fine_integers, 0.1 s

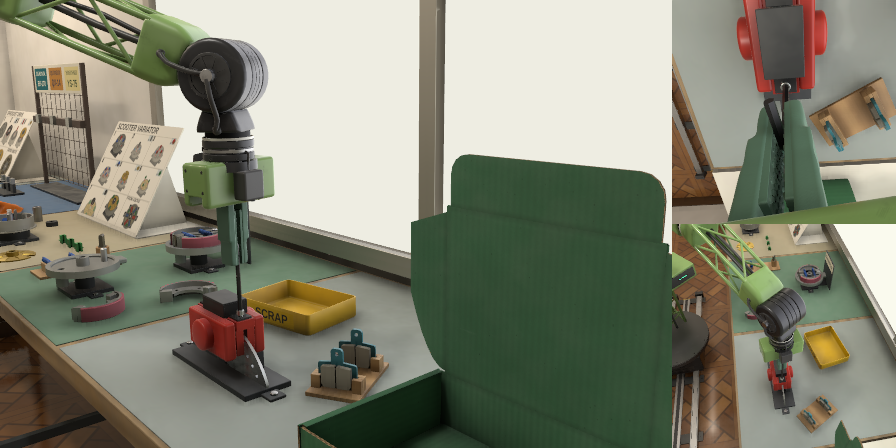R 1025 -89 152, 0 0 -100, 54 84 0, 4. Base. Camera 1286 -922 395, -15 97 -21, 99 15 -2
102541,-8940,15220,8763,30148,-8,432,0,0,0

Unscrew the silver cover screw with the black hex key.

102520,-9075,15222,3459,31203,-1,0,0,-9,-3
